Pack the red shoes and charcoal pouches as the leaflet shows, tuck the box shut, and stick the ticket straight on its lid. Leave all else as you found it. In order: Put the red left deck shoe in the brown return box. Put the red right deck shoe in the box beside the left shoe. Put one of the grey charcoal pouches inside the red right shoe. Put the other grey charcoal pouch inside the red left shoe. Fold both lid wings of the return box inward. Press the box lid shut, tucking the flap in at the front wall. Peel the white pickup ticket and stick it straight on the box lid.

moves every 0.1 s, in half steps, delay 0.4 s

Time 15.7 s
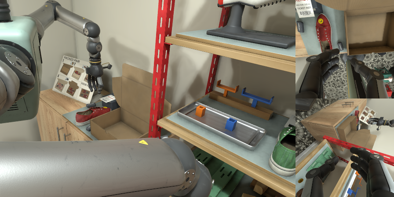C526 R512601366487548587469415543028t500476645i523522646m500522646r477522646e453533275 L433622519502600499561498421028t500524645i523478647m500478647r477478647e368532551

R483548527524502504500 L446552545504484501500
R490530516514502503500 L465532525e477500492
L488510507502496500500e498488501
Le505490505
hold
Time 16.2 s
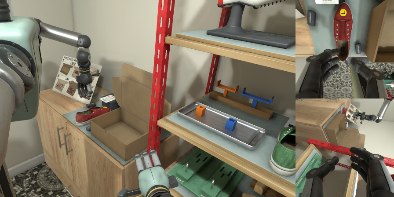C526 R507617376486521597473405517028t500476645i523522646m500522646r477522646e461548278 L414640536500600499570499429028t500524645i523478647m500478647r477478647e345548546

hold
R496498499
hold
hold
R499500498 L501500496
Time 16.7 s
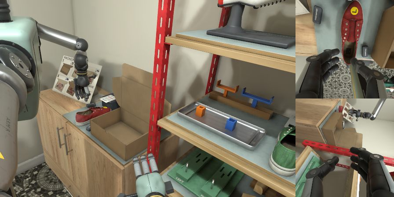C526 R506620377486517598474404513028t500476645i523522646m500522646r477522646e461550279 L411642538500600500572500431028t500524645i523478647m500478647r477478647e344546546

hold
hold
hold
L497520505
L496542509498502500500
L495558511
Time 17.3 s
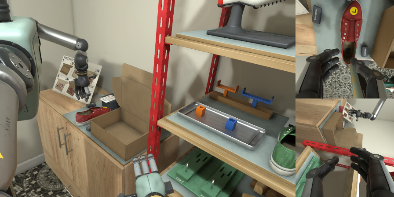C526 R506620377486517598474404513028t500476645i523522646m500522646r477522646e461550279 L412642538500600501572501431028t500524645i523478647m500478647r477478647e345546546

L497566512
L498564508
L497558503500502498500
L496552501
L496544499
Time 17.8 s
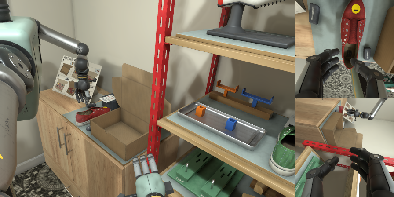C526 R506620377486517598474404513028t500476645i523522646m500522646r477522646e461550279 L411653540500600499572500430028t500524645i523478647m500478647r477478647e349546548

L499532498
L498522500
L498510500
L498502500
hold
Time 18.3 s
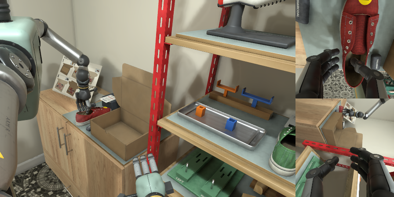C526 R506620377486517597474404513028t500476645i523522646m500522646r477522646e461550279 L411667541500600500571500430028t500524645i523478647m500478647r477478647e356547550

Lt500497500i500503500m500503500r500503500
Lt500496500i500505500m500505500r500505500
Lt500496500i500505500m500505500r500505500
Lt500496500i500505500m500505500r500505500
Lt500496500i500505500m500505500r500505500
Lt500496500i500501500m500505500r500505500
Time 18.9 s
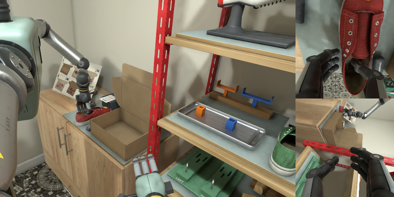C526 R506620377486517598474404513028t500476645i523522646m500522646r477522646e461550279 L411669541500600500571500430026t500523645i523479647m500479647r477479647e356548550

Lt500496501m500505500r500505500
Lt500496501m500501500r500505500
Lt500495500r500505500
Lt500494500r500501500
Lt500494500
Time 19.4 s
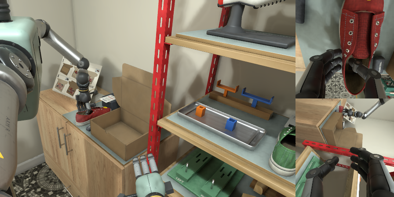C526 R506620377486517597474404513028t500476645i523522646m500522646r477522646e461550279 L411669541500600500571500430013t500517645i523483647m500486647r477487647e356548550

Lt500495500
Lt500494500
Lt500493496i500505498m500505498r500506498
Lt500484491i500510496m500511496r500511495
Lt500476483i500516494m500517493r500517492
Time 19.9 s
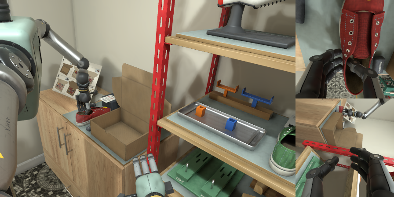C526 R506620377486517597474404513028t500476645i523522646m500522646r477522646e461550279 L411669541500600500571500430007t500510645i523484647m500486647r477489647e356548550

Lt500474482i500516494m500516493r500517492
Lt500474482i500516494m500516493
L499498498
hold
hold
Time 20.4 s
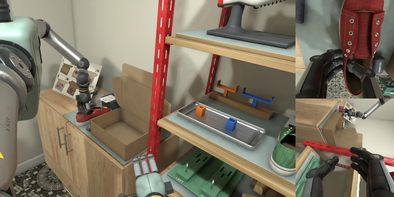C526 R506620377486517598474404513028t500476645i523522646m500522646r477522646e461550279 L411670541500600500571500430000t500506644i523486646m500489646r477491646e357548550

L490488491
L482476481
L474460473
R497498497 L471442468498498500500
L486426457498488500500
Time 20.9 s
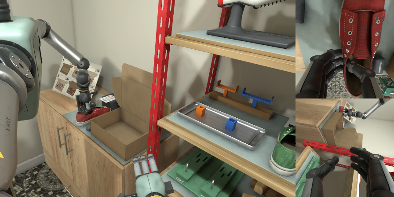C526 R506620377486517597474404513028t500476645i523522646m500522646r477522646e461550279 L410669540500600500571500430000t500506643i523486646m500489646r477492646e356548549

L506420448496474499500
L531424440494462501500
L552430430493452502500
L567436428493448504500
L573442429493448504500
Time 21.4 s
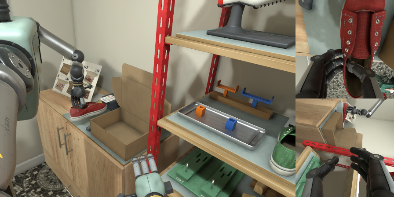C526 R506620377486517598474404513028t500476645i523522646m500522646r477522646e461550279 L406653530500600498578499437000t500506643i523486646m500489646r477492646e344546546

L580448433495446503500
L583456436497446503500
L591464440497446503500t500475484i500516493m500516493
L598472443499446504500e633472495
L603482449503448503500e638464484
